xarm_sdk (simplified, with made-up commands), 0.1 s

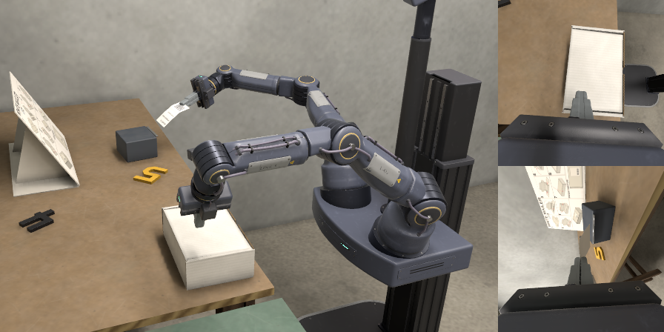R 444 -640 152, 86 45 -24, -26 -3 -97, 0. L 638 146 155, -1 -47 -88, -100 4 0, 0. Base. Camera 975 1242 844, -35 -83 -43, -93 38 2
right.set_servo_cartesian([444.4, -639.9, 152.5, -104.1, 5.1, -63.9])
right.set_gripper_position(2)
left.set_servo_cartesian([637.8, 146.4, 154.9, -179.8, -28.0, -92.1])
left.set_gripper_position(0)
base.move(0.0, 0.0, 0.0)

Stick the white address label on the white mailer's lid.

right.set_servo_cartesian([450.0, -586.4, 153.5, -104.2, 5.2, -64.4])
left.set_servo_cartesian([637.9, 146.4, 154.8, -179.8, -28.0, -92.1])
base.move(-0.1, 0.2, 0.0)
